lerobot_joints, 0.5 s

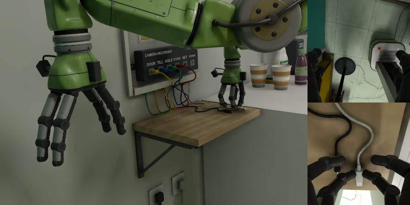R joints 31 -19 78 26 148 102 -146, 432 -406 18, 0 1 -100, -11 -99 0, 38, tips 18 -27 131, 18 27 131, -18 13 145, -18 -13 144. L joints 35 -34 89 55 57 -143 112, 381 404 167, 0 0 -100, 0 -100 0, 126, tips 18 74 147, 18 -74 147, -18 -74 147, -18 74 147. Torso joints 824. Base. Camera -24 765 353, 56 -79 -24, -82 -56 -7
{"right_j1.pos": 30.8, "right_j2.pos": -19.0, "right_j3.pos": 77.9, "right_j4.pos": 25.7, "right_j5.pos": 148.3, "right_j6.pos": 102.3, "right_j7.pos": -146.3, "right_grip.pos": 30, "right_thumb_x.pos": 18.4, "right_thumb_y.pos": -27.3, "right_thumb_z.pos": 130.6, "right_index_x.pos": 18.4, "right_index_y.pos": 26.6, "right_index_z.pos": 130.8, "right_middle_x.pos": -18.4, "right_middle_y.pos": 13.0, "right_middle_z.pos": 144.8, "right_ring_x.pos": -18.4, "right_ring_y.pos": -12.5, "right_ring_z.pos": 144.5, "left_j1.pos": 34.7, "left_j2.pos": -33.8, "left_j3.pos": 89.4, "left_j4.pos": 55.0, "left_j5.pos": 56.6, "left_j6.pos": -143.5, "left_j7.pos": 111.9, "left_grip.pos": 100, "left_thumb_x.pos": 18.4, "left_thumb_y.pos": 74.0, "left_thumb_z.pos": 146.6, "left_index_x.pos": 18.4, "left_index_y.pos": -74.1, "left_index_z.pos": 146.5, "left_middle_x.pos": -18.4, "left_middle_y.pos": -74.1, "left_middle_z.pos": 146.5, "left_ring_x.pos": -18.4, "left_ring_y.pos": 74.1, "left_ring_z.pos": 146.5, "t1.pos": 824.1, "forward.pos": 0.0, "left.pos": 0.0, "turn_left.pos": 0.0}

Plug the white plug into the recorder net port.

{"right_j1.pos": 31.1, "right_j2.pos": -27.8, "right_j3.pos": 86.3, "right_j4.pos": 33.3, "right_j5.pos": 143.6, "right_j6.pos": 112.2, "right_j7.pos": -139.6, "right_grip.pos": 30, "right_thumb_x.pos": 18.4, "right_thumb_y.pos": -27.1, "right_thumb_z.pos": 130.0, "right_index_x.pos": 18.4, "right_index_y.pos": 26.8, "right_index_z.pos": 130.9, "right_middle_x.pos": -18.4, "right_middle_y.pos": -4.6, "right_middle_z.pos": 137.1, "right_ring_x.pos": -18.4, "right_ring_y.pos": 5.1, "right_ring_z.pos": 136.8, "left_j1.pos": 34.7, "left_j2.pos": -34.2, "left_j3.pos": 90.8, "left_j4.pos": 54.0, "left_j5.pos": 56.5, "left_j6.pos": -143.4, "left_j7.pos": 111.8, "left_grip.pos": 100, "left_thumb_x.pos": 18.4, "left_thumb_y.pos": 74.0, "left_thumb_z.pos": 146.6, "left_index_x.pos": 18.4, "left_index_y.pos": -74.1, "left_index_z.pos": 146.5, "left_middle_x.pos": -18.4, "left_middle_y.pos": -74.1, "left_middle_z.pos": 146.5, "left_ring_x.pos": -18.4, "left_ring_y.pos": 74.1, "left_ring_z.pos": 146.5, "t1.pos": 820.7, "forward.pos": 0.0, "left.pos": 0.0, "turn_left.pos": 0.0}
